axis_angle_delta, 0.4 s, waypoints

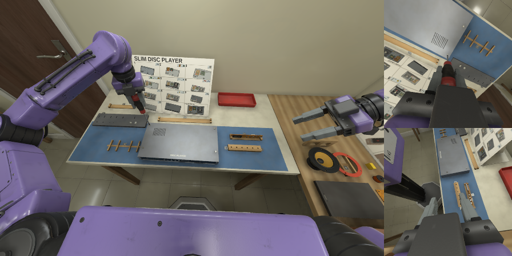R 362 -332 258, 2 70 -71, 100 -3 0, 55. L 501 240 208, 0 0 -100, -28 96 0, 30. Base. Head 2 55. Camera 122 3 589, 57 2 -82, 4 -100 0

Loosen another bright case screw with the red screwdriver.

right position: 0.1 -0.1 0.1; rotation: -0.74 -0.43 0.52 0.7
left position: 0.2 0.2 -0.6; rotation: 0.00 -0.01 -1.00 30.0; gripper: 0.0
base: 0.0 0.0 0.0
